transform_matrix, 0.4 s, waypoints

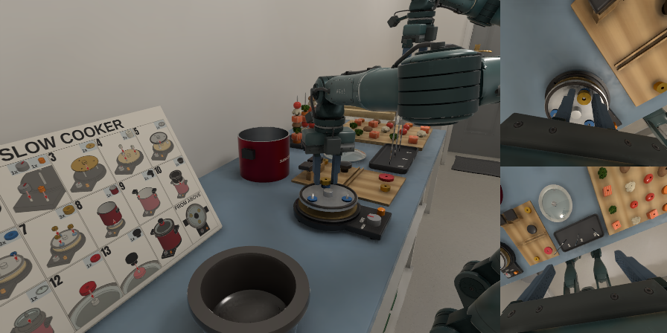R 415 -73 286, 0 0 -100, 0 -100 0, 110. L 437 343 73, 0 1 -100, -67 -74 -1, 31. Base. Camera 73 949 399, 66 -64 -38, -71 -70 -4
right matrix: 1.000 0.000 0.000 0.415 0.000 -1.000 0.000 -0.073 0.000 0.000 -1.000 0.286; gripper: 0.110
left matrix: 0.742 -0.671 -0.001 0.437 -0.671 -0.742 0.010 0.343 -0.008 -0.007 -1.000 0.073; gripper: 0.031
base: 0.000 0.000 0.000

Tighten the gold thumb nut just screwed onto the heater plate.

right matrix: 1.000 0.000 0.000 0.416 0.000 -1.000 0.000 -0.073 0.000 0.000 -1.000 0.286
left matrix: 0.981 0.193 -0.004 0.437 0.193 -0.981 0.009 0.342 -0.002 -0.010 -1.000 0.073
base: -0.001 0.000 0.000
